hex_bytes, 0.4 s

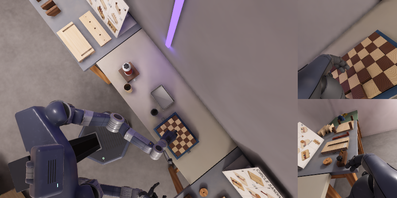R 76 1316 -464, 73 58 36, 44 0 -90, 74, tips 15 2 124, 24 91 126, 6 91 125, -10 41 66, -21 40 59. L 139 1366 -134, -1 100 2, -78 0 -62, 73, tips 15 -3 124, 24 -90 125, 6 -91 126, -10 -40 66, -21 -39 60. Base. Camera 1457, 0 100 9, 100 0 0

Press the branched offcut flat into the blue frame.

8008008008008008003AF8008008008008008008008008008008008008008008007EF75B8498008008003D0800800800800800800800800800800800800800800800800800800
